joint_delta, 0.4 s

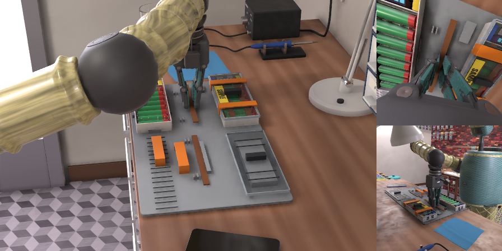R joints 111 4 78 86 -68 -82 -15, 687 238 32, 0 0 -100, 100 6 0, 11. Torso joints 493. Camera 618 -1033 713, 4 86 -51, 100 -6 -2

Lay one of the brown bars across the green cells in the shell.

R524512517531517487521489
